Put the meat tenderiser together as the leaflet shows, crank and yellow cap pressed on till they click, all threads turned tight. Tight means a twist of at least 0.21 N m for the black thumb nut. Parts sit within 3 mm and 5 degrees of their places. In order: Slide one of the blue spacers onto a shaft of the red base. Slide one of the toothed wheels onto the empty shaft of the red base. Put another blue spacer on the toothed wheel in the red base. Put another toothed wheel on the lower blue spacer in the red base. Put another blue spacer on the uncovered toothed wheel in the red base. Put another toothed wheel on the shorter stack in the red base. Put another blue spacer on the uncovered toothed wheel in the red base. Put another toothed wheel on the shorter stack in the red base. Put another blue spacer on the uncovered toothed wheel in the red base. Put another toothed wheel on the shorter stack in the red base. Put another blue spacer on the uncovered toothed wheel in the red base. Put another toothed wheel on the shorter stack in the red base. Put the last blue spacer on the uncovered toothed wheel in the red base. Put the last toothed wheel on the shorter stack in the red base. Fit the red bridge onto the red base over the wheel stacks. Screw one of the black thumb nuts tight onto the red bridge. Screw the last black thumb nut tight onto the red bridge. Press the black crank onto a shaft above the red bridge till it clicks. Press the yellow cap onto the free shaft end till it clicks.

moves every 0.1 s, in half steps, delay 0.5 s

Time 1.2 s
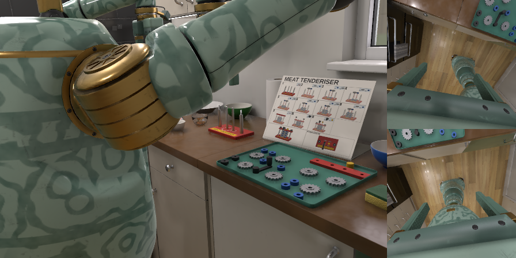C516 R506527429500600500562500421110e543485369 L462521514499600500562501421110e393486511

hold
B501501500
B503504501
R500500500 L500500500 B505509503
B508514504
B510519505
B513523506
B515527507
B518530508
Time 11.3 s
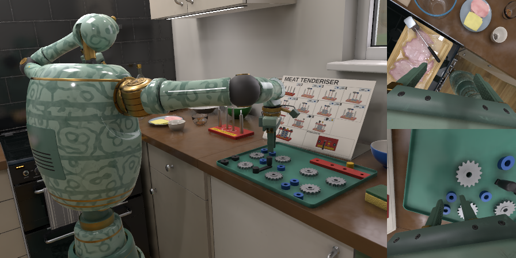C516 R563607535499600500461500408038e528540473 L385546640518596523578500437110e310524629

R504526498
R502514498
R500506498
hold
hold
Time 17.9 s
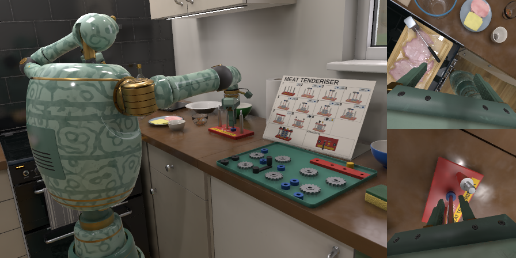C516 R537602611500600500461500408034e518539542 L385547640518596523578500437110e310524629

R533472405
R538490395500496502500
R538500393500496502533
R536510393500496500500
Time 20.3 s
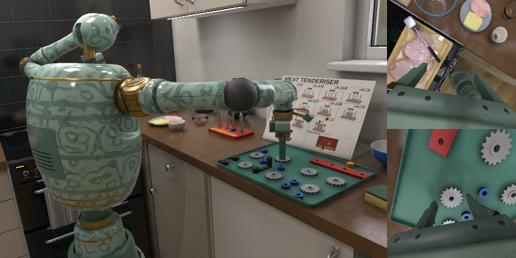C516 R569608520499600500472500404067e525542464 L385547640518596523578500437110e310524629

R500500502
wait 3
R500510496
R499522494
R500522496
R500514498
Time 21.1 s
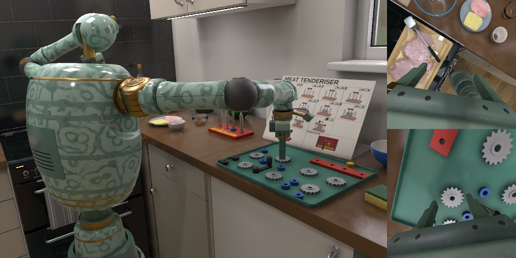C516 R569608520500600500472500404067e525542464 L385547640518596523578501437110e310524629

R500506500
hold
hold
R500498500502500500483
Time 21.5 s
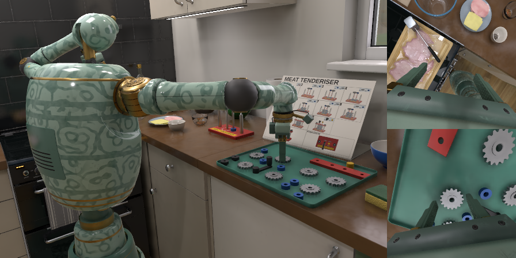C516 R569610519499600500472500404067e525542464 L385547640518596523578500437110e310524629

hold
hold
hold
R498494500
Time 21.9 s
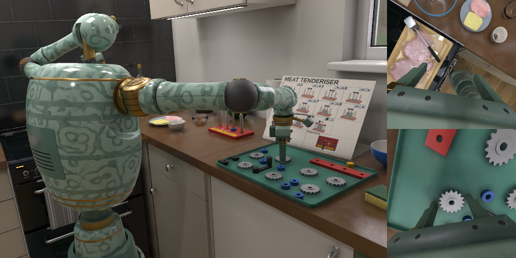C516 R569612519500600500472500404067e525542464 L385546640518596523578500437110e310524629

R496468502500500500495
R495442513
R485434542498502500500
R472440572498504500500
R466452591
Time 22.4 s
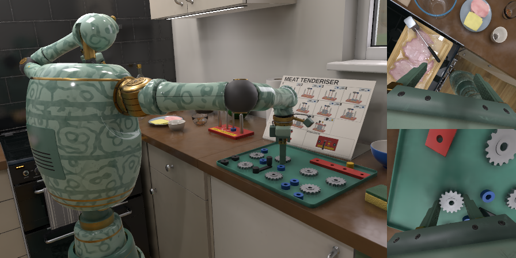C516 R569612519500600501472501404054e525542464 L385547640518596523578500437110e310524629

R465460597502502500500
R463462597502504500500
R463462597e513470573 Le502500500
R461462597500504500500
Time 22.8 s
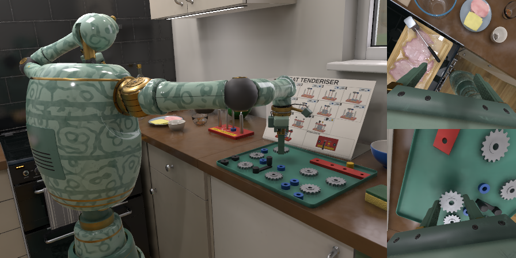C516 R567602523500600501472501404054e525540465 L385546639518596523578501437110e310524629

R463462597
R463462597502502500500
R463464595502502502500
R463464597502504500500
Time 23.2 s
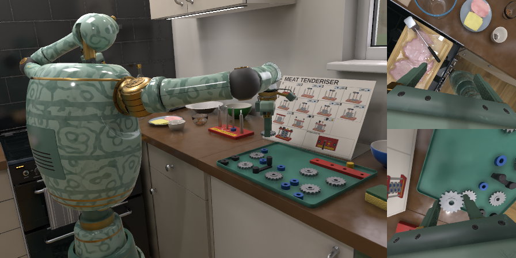C516 R560593543500600500469500405054e529535478 L385547640518596523578501437110e310524629

R461466599500504500500
R461472599
R461480599502502500500
R462488601502504500500
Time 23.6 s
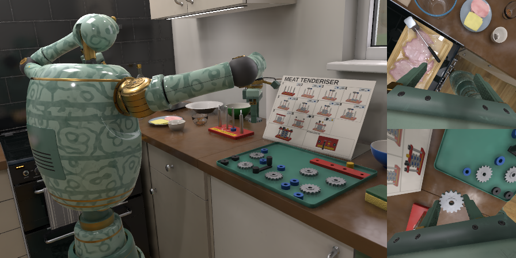C516 R552585564500600500467500405054e531529496 L385546640518596523578501437110e310524629

R462492603
R462494603502502498500
R463496597502504498500
R471506576
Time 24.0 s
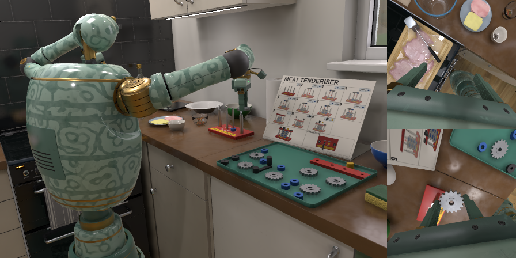C516 R544578586499600500465499406054e527525516 L385547640518596523578501437110e310524629

R482516552
R493514525
hold
hold
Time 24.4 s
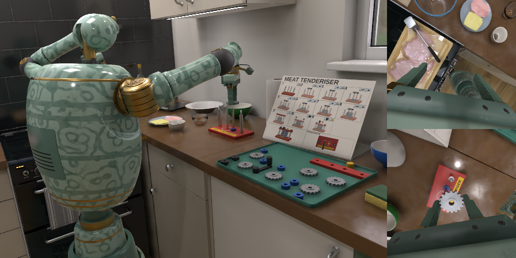C516 R535576608499600500463500407054e517525539 L385547640518596523578501437110e310524629

hold
hold
hold
R502500498
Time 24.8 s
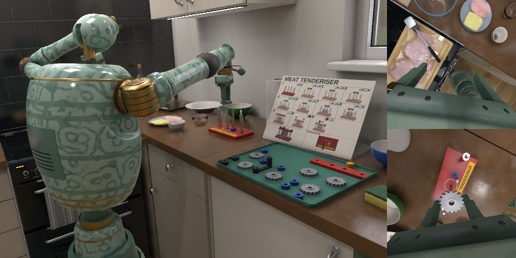C516 R531578620499600500462500408054e507529552 L385547640518596523578501437110e310524629

hold
R502498498
hold
hold
hold
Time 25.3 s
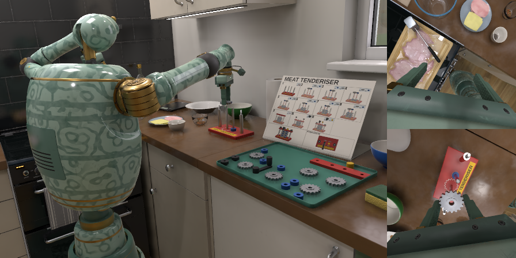C516 R531578620499600501462500408054e507529552 L385547640518596523578500437110e310524629

R498506500
R498512500
R498516500
R500522500
R500534498
R498548498
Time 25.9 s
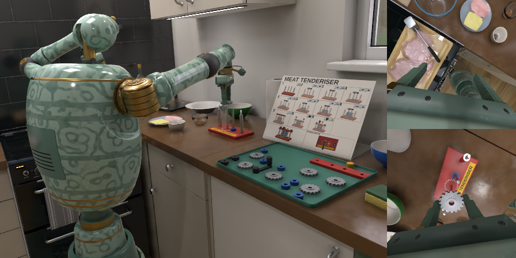C516 R531578620499600501462500408054e507529552 L385547640518596523578500437110e310524629

R498560500
R498570498
R498560498
R498546498
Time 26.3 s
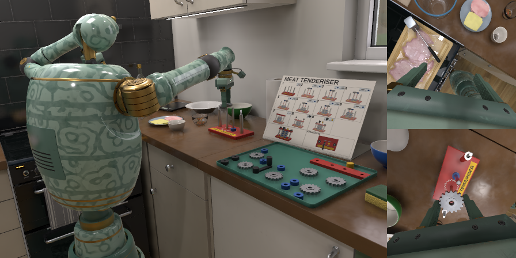C516 R531582620499600501462500408054e508530552 L385547640518596523578500437110e310524629

R498530498
R498516500
R498506500
hold
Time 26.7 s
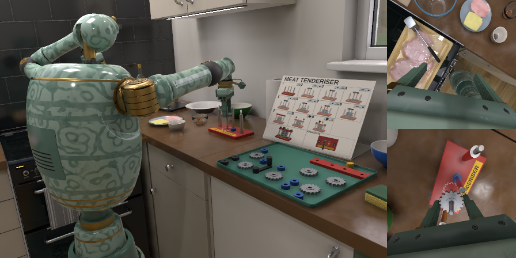C516 R531595620500600500462500408054e510537551 L385547640518596523578500437110e310524629

hold
R498498498500500502510
hold
hold
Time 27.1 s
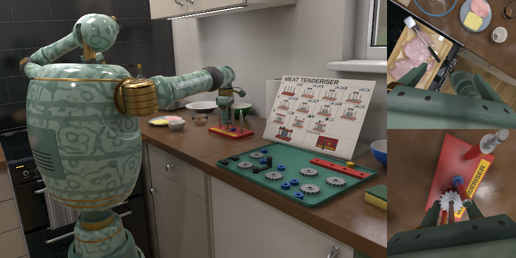C516 R531602620500600501462500408054e510541551 L385547640518596523578500437110e310524629

hold
R500494500
R500466500
R500432498
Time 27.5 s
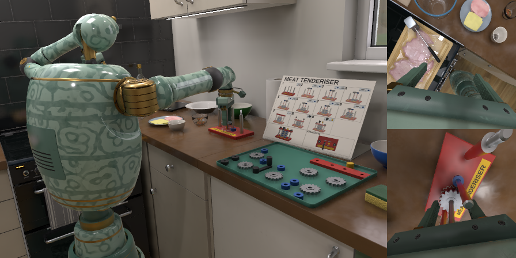C516 R531602621499600501462500408064e510541551 L385547640518596523578500437110e310524629

R502408496
R503402490
R507422461500502500500
R515450426500504500500
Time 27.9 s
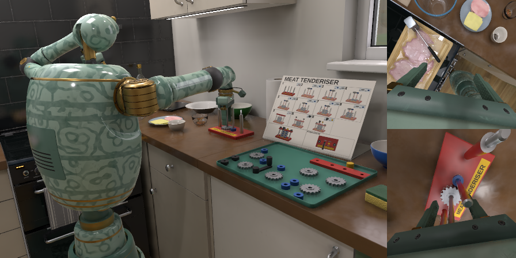C516 R531601621499600500462500408064e510541551 L385547640518596523578500437110e310524629

R521476401500504500500
R522492393498504500474
R520500393498504500500
R520504393498504500500
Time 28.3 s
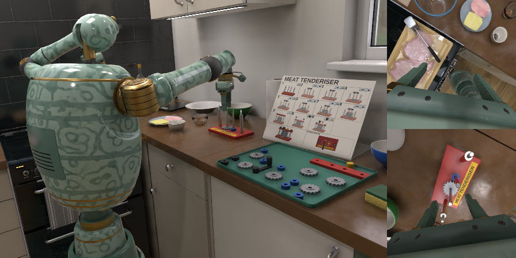C516 R531582619499600501462500408064e510532550 L385547640518596523578500437110e310524629

R520510393498504502500
R521516391498504502500
R522522393500504500500
R520526395498504500500
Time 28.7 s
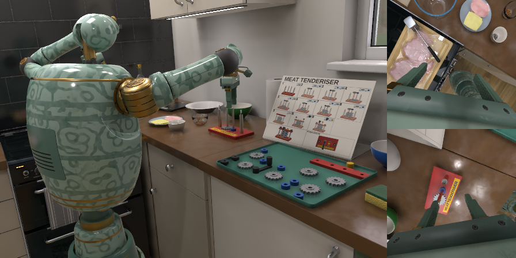C516 R535578598500600501459501409046e522525530 L385547639518596523578500437110e310524629

R518528395498504500500
R520528395498504500500
R520528395
R520526395498504500500
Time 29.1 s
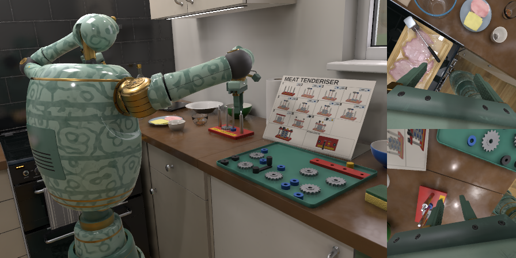C516 R540580576500600501456501410038e529525507 L385547640518596523578500437110e310524629

R520528395
R520528397500504500500
R520528397500504500500
R519528401498504500500
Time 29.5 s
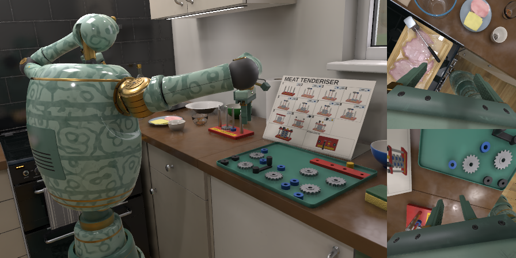C516 R544586554500600501454501411038e530530485 L385547640518596523578500437110e310524629

R515538424498504500500
R508544451
R505530477
R501512492
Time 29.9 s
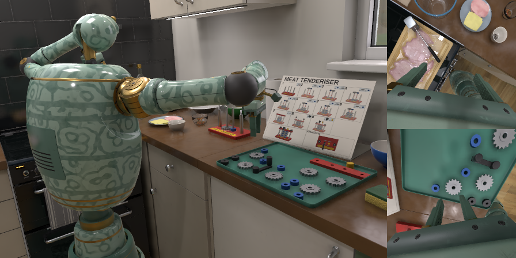C516 R548592532500600501452501413038e525538465 L385547640518596523578500437110e310524629

hold
hold
R500516502
R500536502
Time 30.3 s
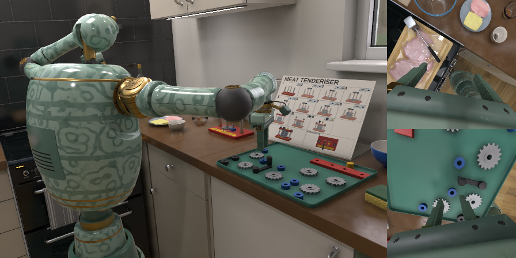C516 R551600517500600501450500414038e519545453 L385546639518596523578500437110e310524629

R498546502
R498542502
R498530502
R500516500
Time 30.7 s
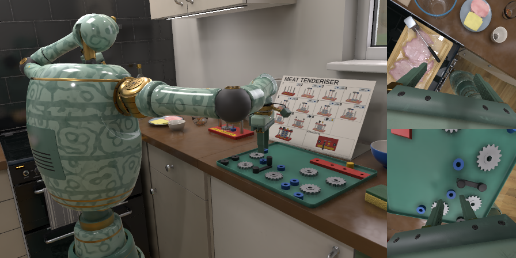C516 R551601517500600500450500414038e519545453 L385546640518596523578500437110e310524629

R500506498
hold
hold
R500498500500500500484
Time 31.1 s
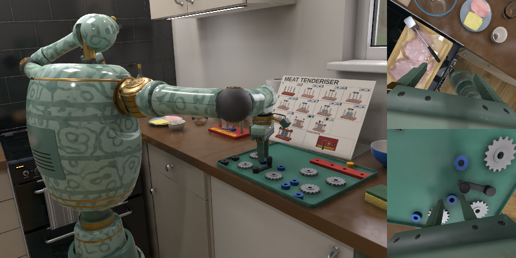C516 R551610518500600500450500414038e519546454 L385546640518596523578501437110e310524629

hold
hold
R500500500500500500497
hold
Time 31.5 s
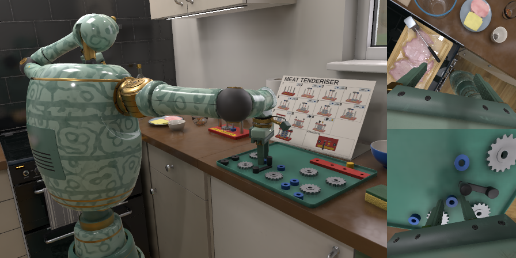C516 R551612518500600500450500414038e519546454 L385546640518596523578500437110e310524629

R498500500500500500496
R498494500
R500468500
R500440504
R493426529
R487428558500498500500
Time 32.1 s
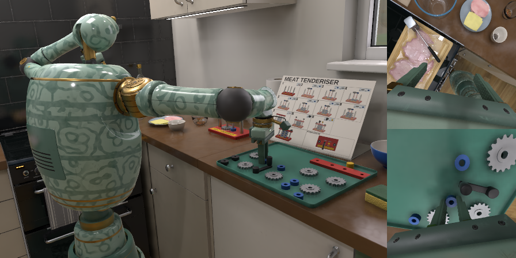C516 R551612518500600500450500414024e519546454 L385547640518596523578500437110e310524629

R484444584500496500500
R481462599500496500500e537458578
R480470603500496500500e530456587
R478472603500496500500e527460593
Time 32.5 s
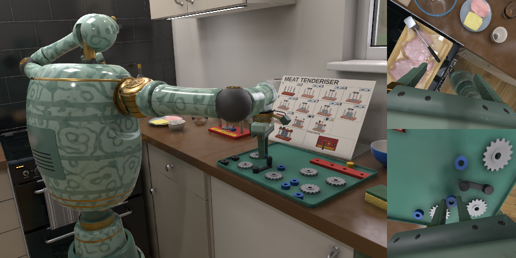C516 R551605518500600501450500414024e519545453 L385546640518596523578501437110e310524629

R480472605502496500500e521468594
R480470605e513468591
R480470603502496500500e507470596
R480470603502496500500
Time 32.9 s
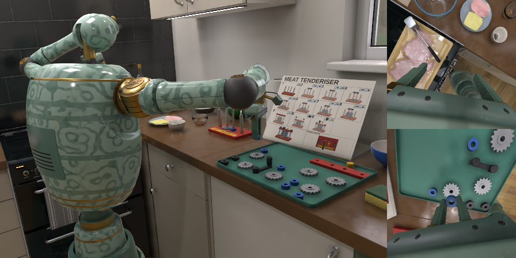C516 R548593534500600500452500413024e526538466 L385546640518596523578501437110e310524629

R480472603502496500500
R480472603502496500500
R480474603502496500500
R480476605502496500500
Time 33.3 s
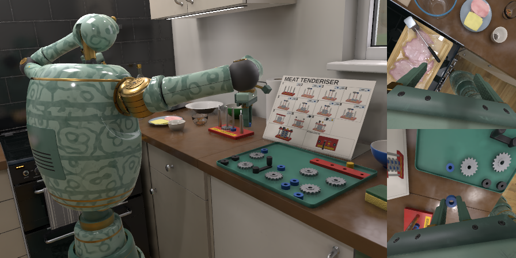C516 R544587557500600500454500411024e530530486 L385547640518596523578501437110e310524629

R480482605
R480486605502496500500
R480492607
R482496603502496498500
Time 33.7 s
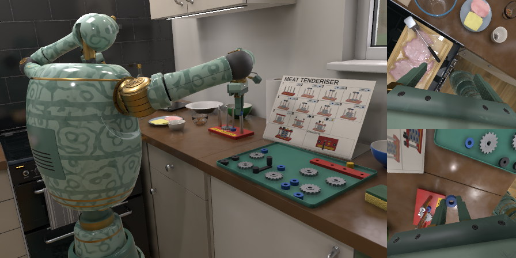C516 R539580579499600500456500410024e529525508 L385547640518596523578501437110e310524629

R485508580
R490516554502498498500
R499512524
R503504506
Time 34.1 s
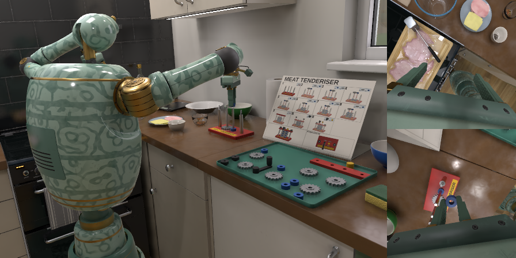C516 R535576602499600500459500409024e521524531 L385547640518596523578501437110e310524629

R502500498500500500500
hold
hold
R500504498
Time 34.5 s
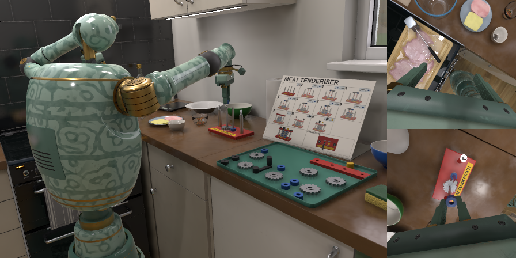C516 R531578620499600500461500408024e507528552 L385547640518596523578501437110e310524629

R500508498
R500514498
R500522498
R500536498
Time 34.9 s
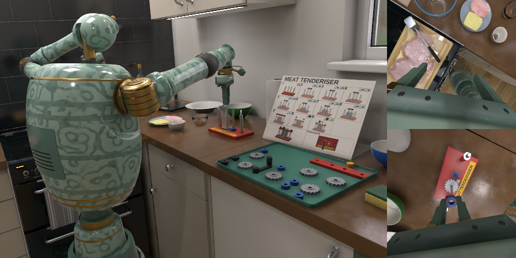C516 R531578621499600501461500408024e506528553 L385546640518596523578500437110e310524629

R500548498
R500562500
R500570500
R498562498
